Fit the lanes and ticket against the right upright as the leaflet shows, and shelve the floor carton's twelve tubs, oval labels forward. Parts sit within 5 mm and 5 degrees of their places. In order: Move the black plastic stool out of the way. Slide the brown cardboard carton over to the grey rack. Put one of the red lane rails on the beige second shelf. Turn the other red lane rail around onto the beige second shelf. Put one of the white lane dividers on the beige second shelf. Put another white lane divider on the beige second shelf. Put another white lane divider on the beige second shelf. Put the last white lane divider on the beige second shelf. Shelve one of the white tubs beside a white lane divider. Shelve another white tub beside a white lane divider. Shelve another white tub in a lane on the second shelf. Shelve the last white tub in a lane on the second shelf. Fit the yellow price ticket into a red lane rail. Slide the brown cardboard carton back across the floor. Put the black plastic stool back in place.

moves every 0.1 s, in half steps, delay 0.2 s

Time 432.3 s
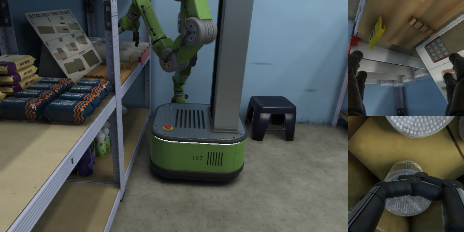C523 R511688674500600500575500434000t518527596i518497620m482549647r482451647e518578614 L437557600457578546417487445126t518574647i518426647m482426647r482574647e501565535

Rt500501504
hold
Rt500502505i500491491
Ri500491490
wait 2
R500460500
R500418500
R500386500
R500372500
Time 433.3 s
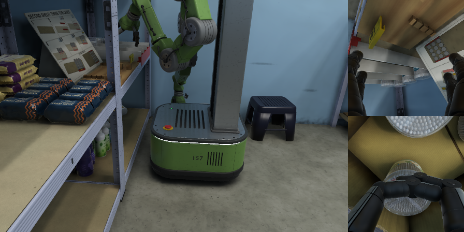C523 R511685674500600500575500434000t518527595i518496618m482549647r482451647e518577612 L437557600457578546417487445126t518574647i518426647m482426647r482574647e501565535

R498362503501508498500
R497362508504518495500
R496362512506530492500
R493364515510540490500
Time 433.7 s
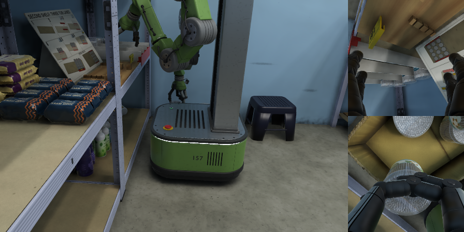C523 R511659675500600501574501433000t518527596i518497619m482549647r482451647e519572601 L437557600457578546417487445126t518574647i518426647m482426647r482574647e501565535

R492364517513546490500
R491364518513546490500
R490364520514544495500
R483364522513540503500
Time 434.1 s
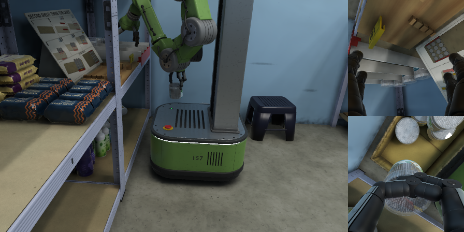C523 R510630678508599509554503416000t518527596i518496618m482549647r482451647e523567598 L437557600457578546417487445126t518574647i518426647m482426647r482574647e501565535

R473368525510534513500e490470538 Le500502500
R462372526506526525500
R451376530502518540500
R440382535501508551500
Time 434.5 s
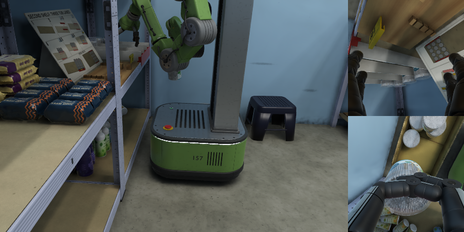C523 R506601682510598516527513405000t518527596i518496618m482549647r482451647e524563603 L437557600457578546417487445126t518574647i518426647m482426647r482574647e501565535

R432390536502500560500
R426394536500496566500e482482559 Le500502500
R425396538499494570500e487496569
R420400534498496567500e494520579 Le502496497
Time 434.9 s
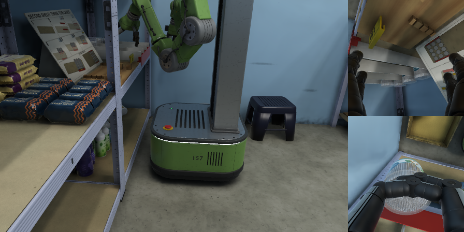C523 R493577689477596517514520403000t518527596i518496618m482549647r482451647e518557614 L437557600457578546417487445126t518574647i518426647m482426647r482574647e501565535

R407412521493504555500
R392428505482516536500
R381456481470528509500
R373478462461538485500
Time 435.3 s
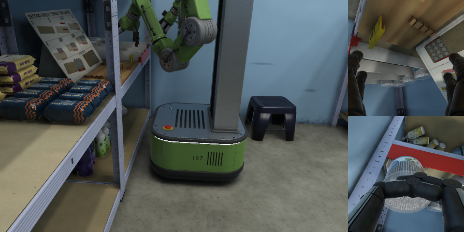C523 R474556696438577514505522402000t518527596i518497618m482549647r482451647e516559630 L437557600457578546417487445126t518574647i518426647m482426647r482574647e501565535

R372490453459546471500
R374496450462550468500
R381498451467550467500
R387498453473548466500
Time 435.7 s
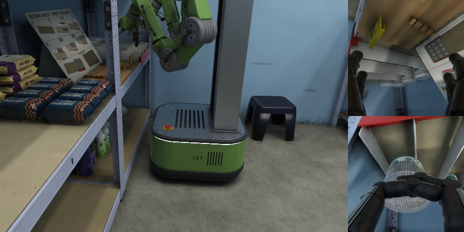C523 R448551690447584510478498402000t518527596i518496618m482549647r482451647e508554639 L437557600457578546417486445126t518574647i518426647m482426647r482574647e501564535

R389498454477548467500
R390498455482550468500
R396498457485548471500
R411500461490542474500
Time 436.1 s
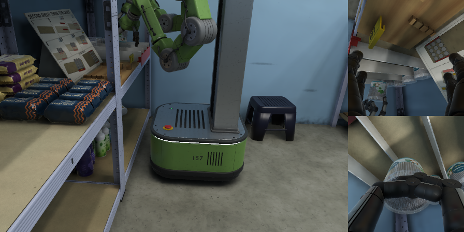C523 R424552680474597504444489418000t518527595i518496618m482549647r482451647e492536641 L437557600457578546418486445126t518574647i518426647m482426647r482574647e502565535

R429498467493534479500
R452496478497524485500
R473496486499514492500
R488496493
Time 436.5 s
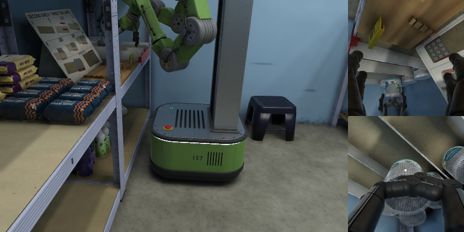C523 R406553672497600500420498440000t518527596i518497619m482549647r482451647e473520643 L437557600457578546418486445126t518574647i518426647m482426647r482574647e502565535

hold
R501496498500500503500
hold
R501498498
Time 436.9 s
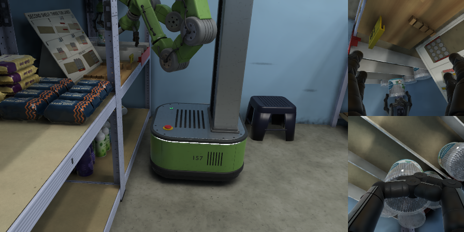C523 R402552670501600500416501445000t518527595i518496618m482549647r482451647e468517643 L437557600457578546417487445126t518574647i518426647m482426647r482574647e502564535

hold
hold
hold
R502516497505504504500
R502534497508506506500e514536488
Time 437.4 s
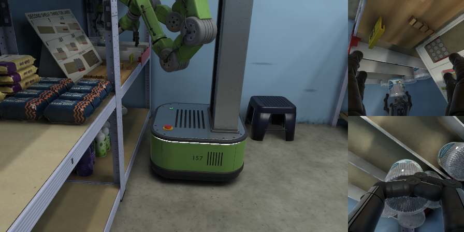C523 R402553670500600500416500445000t518527596i518497619m482549647r482451647e468517643 L437557600457578546417487445126t518574647i518426647m482426647r482574647e502564535

R504546498e516534489
R501546498e509530495 Le499500502
R500544497e505524496
R498534499e502516497 Le500498500
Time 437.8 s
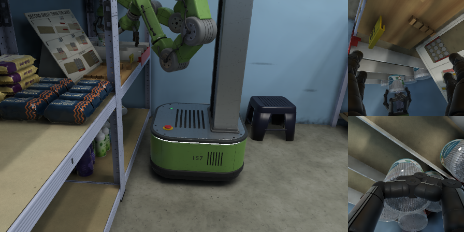C523 R402559670498600503415500448000t518527595i518496618m482549647r482451647e471523642 L437557600457578546417487445126t518574647i518426647m482426647r482574647e501565535

R496522499e498510499
R496514499
R496510499
R498510499
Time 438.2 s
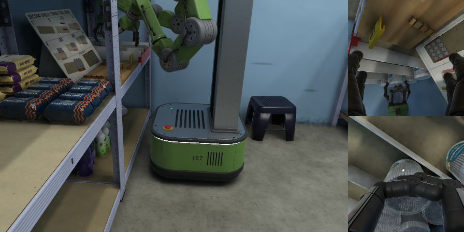C523 R401567670498600503415500448000t518527596i518497619m482549647r482451647e471527642 L437557600457578546417487445126t518574647i518426647m482426647r482574647e502565535

R501508498
R501506498
hold
hold
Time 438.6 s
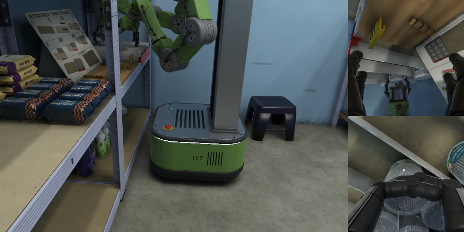C523 R401570670498600503415500448000t518527596i518496618m482549647r482451647e471529642 L437557600457578546417487445126t518574647i518426647m482426647r482574647e502565535

Rt500502508i500492490m500506500r500496500
Rt500502506i500492491m500510500r500493500
Rm500512499r500490500
Rm500507499r500493499
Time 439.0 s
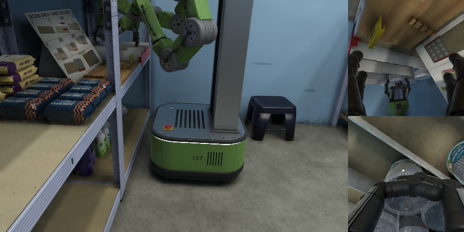C523 R401570670498600503415500448000t518527596i518497619m482549647r482450647e471529641 L437557600457578546417487445126t518574647i518426647m482426647r482574647e502565535

Rm500499500r500500499
Rt500501507m500496500r500503500
Ri500492491m500495500
Rt500501505r500502500
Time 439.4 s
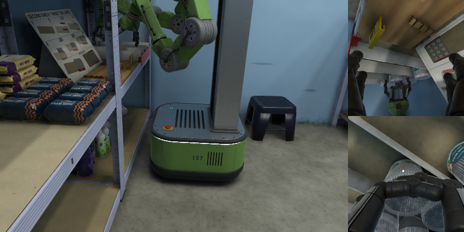C523 R401570670498600503415500448000t518528596i518497618m482559647r482442647e471529642 L437557600457578546417487445126t518574647i518426647m482426647r482574647e502565535

Rt500500503i500491491
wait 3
Rt500501505i500491491
Ri500491490
hold
Rt500501504i500491491
Rt500501503
hold
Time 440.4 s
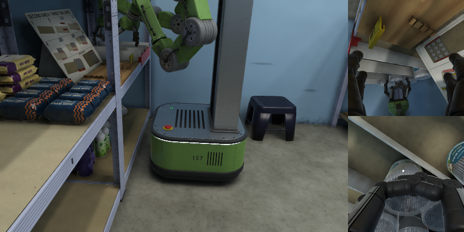C523 R401570670498600503415500448000t518527596i518497620m482554647r482446647e471529642 L437557600457578546417487445126t518574647i518426647m482426647r482574647e502565535

R503492500
R507468501
R516446505500504503500
R551450522501510511500
R588466540504516518500
R613476553503520522500
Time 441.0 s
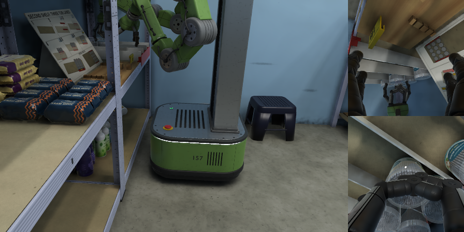C523 R402564671497600503414499449000t518527596i518497620m482554647r482446647e472526642 L437557600457578546417487445126t518574647i518426647m482426647r482574647e502565535

R624478559503522525500
R629482560500522526500
R630482561500522526500
R629482560500522526500
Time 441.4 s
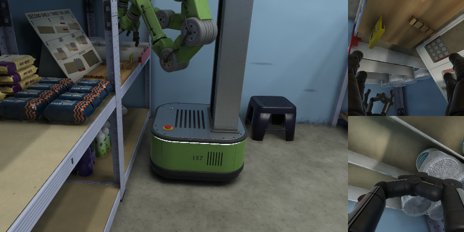C523 R423558681480598507410484460000t518527596i518497620m482554647r482446647e491535640 L437557600457578546417487445126t518574647i518426647m482426647r482574647e501565535

R629482560498522526500
R629484560496520525500
R627492556497520523500
R616524537497524513500
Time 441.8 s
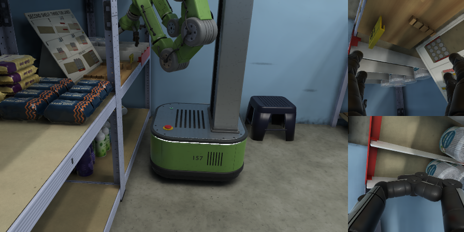C523 R450554694461592511410465475000t518527596i518497620m482554647r482446647e507544638 L437557600457578546417487445126t518574647i518426647m482426647r482574647e501565535

R599558513499526502500
R574594487501526486500
R552616469504526475500
R539626460507528472500
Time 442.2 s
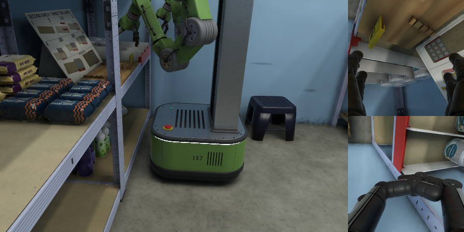C523 R473558703453587516412454490000t518527596i518497620m482554647r482446647e515551633 L437557600457578546417487445126t518574647i518426647m482426647r482574647e501565535

R539628457505528474500
R539626457504526475500
R540624458502524478500
R543624458496526482500
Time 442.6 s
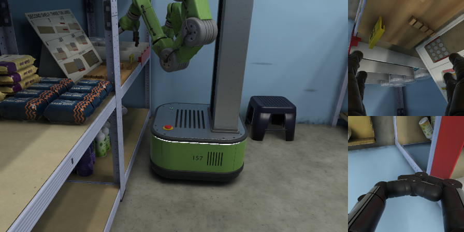C523 R484585695474593527405471507000t518527596i518497620m482554647r482446647e519564614 L437557600457578546417487445126t518574647i518426647m482426647r482574647e501565535

R546624457493526487500
R549620460486526492500
R552620459481528495500
R555618459477528497500
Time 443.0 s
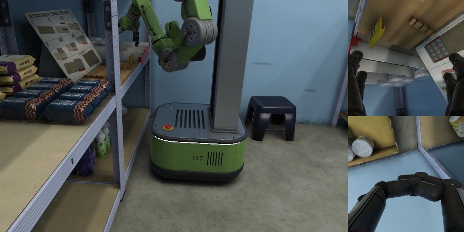C523 R493611687491596528405484525000t518527596i518497620m482554647r482446647e526568599 L437557600457578546417487445126t518574647i518426647m482426647r482574647e501565535

R555616459473526499500
R551604464476524499500t500501503
R543588470480522497500
R530564478484516498500
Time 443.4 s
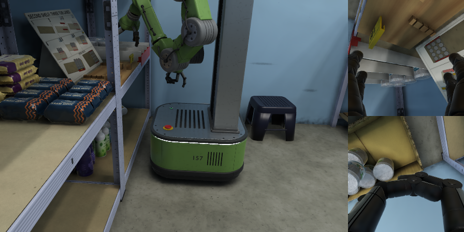C523 R505637678498599512412492546000t518527596i518497620m482554647r482446647e523570595 L437557600457578546417487445126t518574647i518426647m482426647r482574647e501565535

R519542485491510498500
R511518493496506499500
R504504498
hold
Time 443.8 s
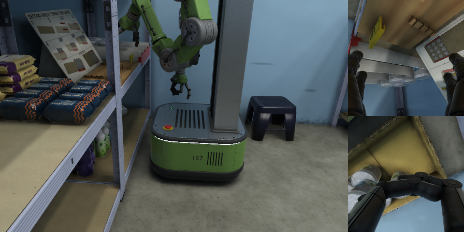C523 R512652673500600501418499557000t518527596i518497620m482554647r482446647e519572598 L437557600457578546417487445126t518574647i518426647m482426647r482574647e501565535

hold
hold
hold
R500500500
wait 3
B496500500
B485500500
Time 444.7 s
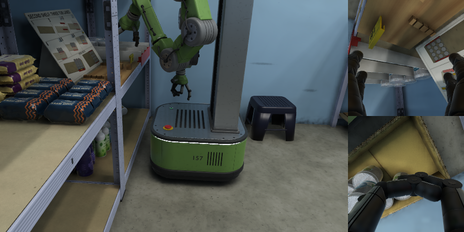C523 R512653672500600500418500558000t518527596i518497620m482554647r482446647e519572598 L437557600457578546417487445126t518574647i518426647m482426647r482574647e501565535

B470500500
B456499500
B446499500
B443499500
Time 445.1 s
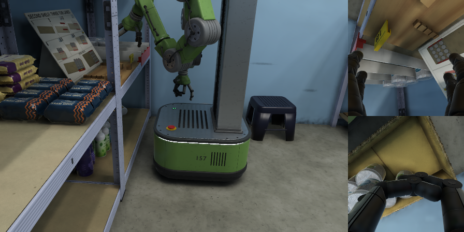C523 R518653672501600500418501558000t518527596i518497620m482554647r482446647e525572598 L443557600457578546417487445126t518574647i518426647m482426647r482574647e508565534

B445500500
B453500499
B465500499
B481500500
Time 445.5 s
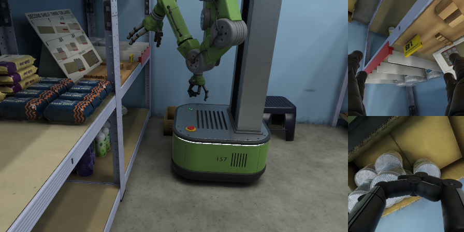C523 R542653671500600500419500558000t518527596i518497620m482554647r482446647e548572597 L467557599457578546417486445126t518574647i518426647m482426647r482574647e531565534

hold
hold
hold
hold
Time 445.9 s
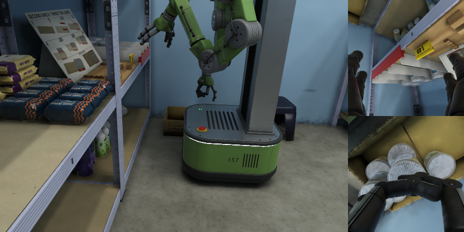C523 R552653671500600500419500558000t518527596i518497620m482554647r482446647e558572596 L477557598457578546418486445126t518574647i518426647m482426647r482574647e541565533

hold
hold
hold
R498512499
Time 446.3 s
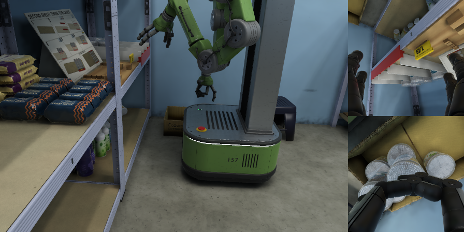C523 R551653671500600500419500558000t518527596i518497620m482554647r482446647e558572596 L476557598457578546417487445126t518574647i518426647m482426647r482574647e540565533

R498524499
R500530497
R498530499
R498534499
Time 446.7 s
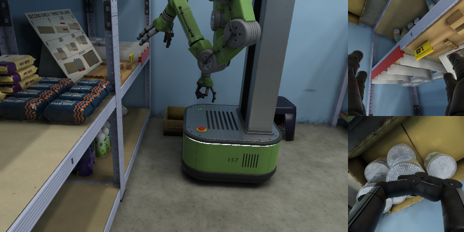C523 R551656670500600500419500558000t518527596i518497620m482554647r482446647e558573597 L476557598457578546417487445126t518574647i518426647m482426647r482574647e540565533

R500536500
R503532500
R501524498
R500514500
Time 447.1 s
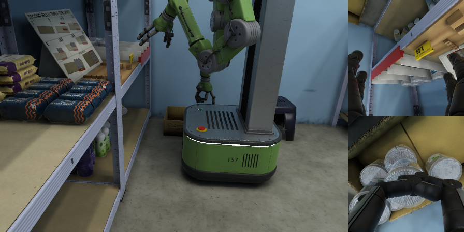C523 R551663670500600500419500558000t518527596i518497620m482554647r482446647e558574599 L476557598457578546417487445126t518574647i518426647m482426647r482574647e540565533

R500506500
R500502500
hold
hold
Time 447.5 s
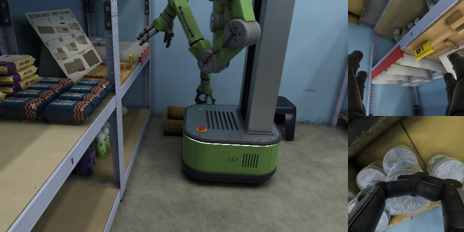C523 R551667670500600500419500558000t518527596i518497620m482554647r482446647e557575600 L476557598457578546417487445126t518574647i518426647m482426647r482574647e540565533

hold
Rm500483500r500517500
hold
Rm500483500r500517500
Rm500483500r500517500
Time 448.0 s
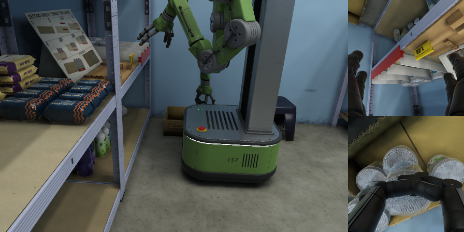C523 R551667670500600500419500558000t518527596i518497620m482550647r482450647e558575599 L476557598457578546417487445126t518574647i518426647m482426647r482574647e540565533

hold
hold
Rt500501504
hold
Ri500491490
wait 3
R500458500
R500414500500498500500
R496382502
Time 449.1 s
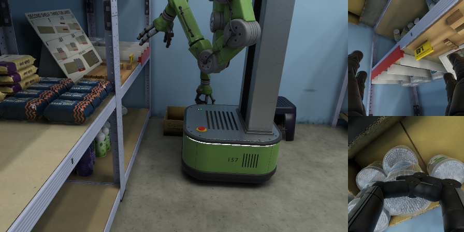C523 R551666670500600500419500558000t518527595i518496618m482549647r482451647e558575599 L476557598457578546417487445126t518574647i518426647m482426647r482574647e540565533

R489370504499494502500
R459380514498480506500
R424398522497464510500
R399414528496452512500
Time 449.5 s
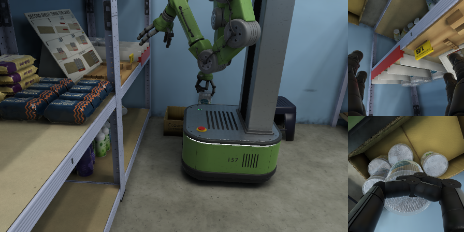C523 R549641671499600500416499555000t518527596i518496618m482549647r482451647e558571595 L476557598457578546417487445126t518574647i518426647m482426647r482574647e540565533

R389420532496448515500
R385422534499446517500
R385422534501444518500
R386420533502446520500
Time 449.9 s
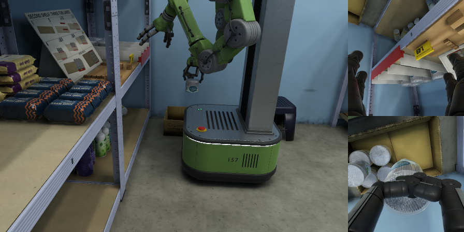C523 R528623677491600497403492523000t518526595i518496618m482549647r482451647e561571605 L476557598457578546417487445126t518574647i518426647m482426647r482574647e540565533

R390416531503448522500
R399404525508450526500
R411390517515454529500
R427378506520460533500
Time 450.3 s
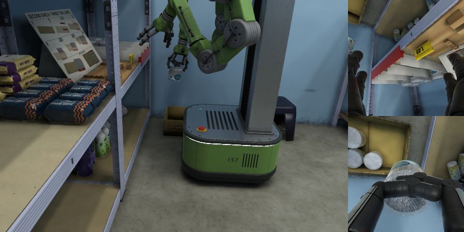C523 R504607683479598493404479485000t518527596i518496618m482549647r482451647e555569622 L476557598457578546417487445126t518574647i518426647m482426647r482574647e540565533

R440372499523468536500
R455368493526474538500e494486508
R463366489529478538500e498488506
R464366485530480536500e494488508
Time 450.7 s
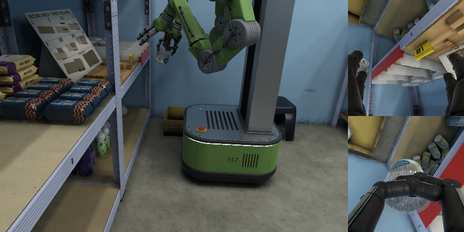C523 R488581684458591500419462455000t518527596i518496618m482549647r482451647e551565630 L476557598457578546417487445126t518574647i518426647m482426647r482574647e540565533

R456374478529480531500
R432402467525480514500
R403434455519480495500
R382470446512482479500
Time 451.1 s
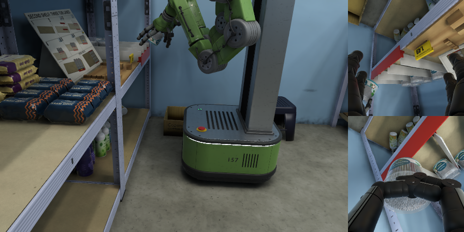C523 R479554681438578510437458435000t518527595i518496618m482549647r482451647e549562632 L476557598457578546417487445126t518574647i518426647m482426647r482574647e540565533

R373492442507482468500
R370504439504482462500
R370506439503482464500
R373506439501482466500
